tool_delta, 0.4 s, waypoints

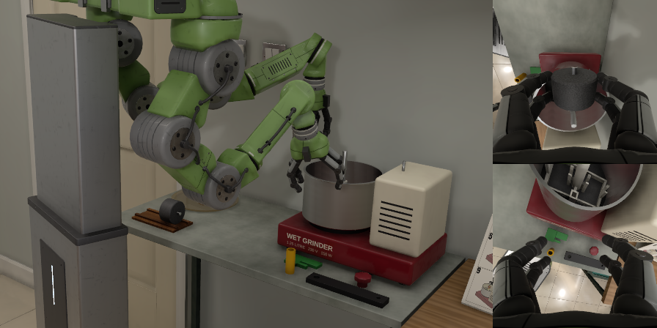R 200 536 1592, 29 91 30, 94 -21 -28, 83, tips 18 -50 147, 18 49 147, -18 50 147, -18 -50 147. L 200 486 1818, 3 100 8, 58 -8 81, 64, tips 19 39 146, 18 -41 146, -18 -41 146, -18 39 146. Base. Camera 784, 1 30 95, 100 -3 0

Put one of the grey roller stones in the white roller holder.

R499500500500500500501t500500500i500500500m500500500r500500500 L444500531509502500485t500462487i500554477m500554478r500447477 B500500500
